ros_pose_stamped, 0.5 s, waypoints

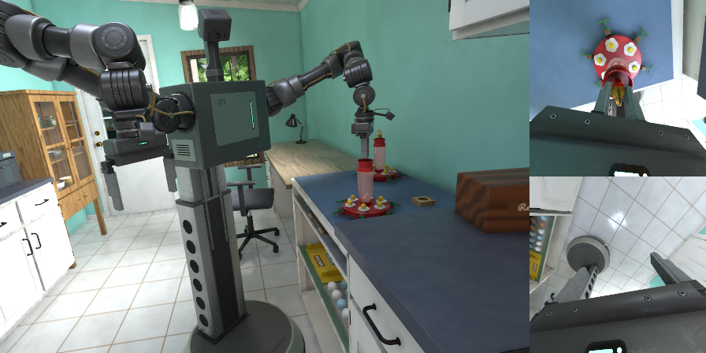R 315 -471 310, 0 0 -100, 0 -100 0, 110. L 463 305 242, 0 0 -100, 23 -97 0, 23. Base. Camera 893 -768 481, -63 73 -25, 77 63 -10
right_pose: {position: {x: 0.3152, y: -0.4708, z: 0.3098}, orientation: {x: -1.000, y: 0.000, z: 0.000, w: 0.000}}
right_gripper: {position: 0.1100}
left_pose: {position: {x: 0.4632, y: 0.3046, z: 0.2417}, orientation: {x: 0.993, y: 0.118, z: 0.000, w: 0.002}}
left_gripper: {position: 0.0227}
base: {forward: 0.0000, left: 0.0000, turn_left: 0.000}

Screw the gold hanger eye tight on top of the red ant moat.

right_pose: {position: {x: 0.3161, y: -0.4708, z: 0.3097}, orientation: {x: -1.000, y: 0.000, z: 0.000, w: 0.000}}
left_pose: {position: {x: 0.4634, y: 0.3043, z: 0.2365}, orientation: {x: 0.906, y: -0.423, z: 0.000, w: 0.001}}
left_gripper: {position: 0.0139}
base: {forward: -0.0002, left: 0.0000, turn_left: 0.000}
